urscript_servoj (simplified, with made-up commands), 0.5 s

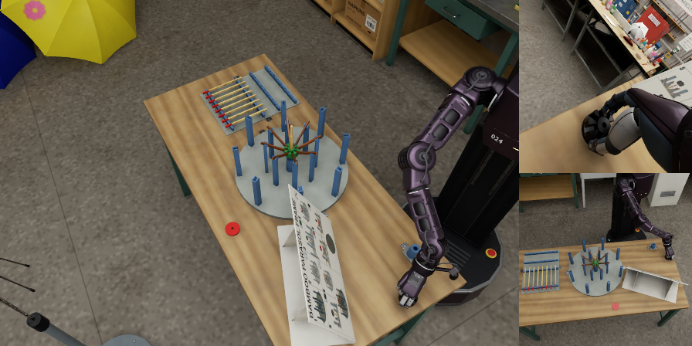R joints 77 5 -116 63 47 -46 83, 599 45 4, 0 0 -100, 100 10 0, 46, tips 13 9 104, 20 68 105, 5 69 105, -8 34 52, -17 34 47. Torso joints 660. Base. Camera 1195 81 1310, -38 -45 -81, -71 71 -6
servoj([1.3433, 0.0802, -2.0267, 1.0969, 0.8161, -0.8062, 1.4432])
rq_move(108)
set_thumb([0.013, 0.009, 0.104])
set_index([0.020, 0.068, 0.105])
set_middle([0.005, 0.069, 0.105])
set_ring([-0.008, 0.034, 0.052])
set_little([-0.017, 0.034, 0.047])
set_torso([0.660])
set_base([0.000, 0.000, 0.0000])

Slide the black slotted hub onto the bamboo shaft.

servoj([1.4314, 0.1348, -2.0331, 1.2256, 0.8513, -0.8566, 1.4701])
rq_move(154)
set_thumb([0.014, 0.028, 0.101])
set_index([0.019, 0.058, 0.104])
set_middle([0.005, 0.059, 0.103])
set_ring([-0.008, 0.034, 0.049])
set_little([-0.018, 0.034, 0.044])
set_base([0.000, 0.000, 0.0001])
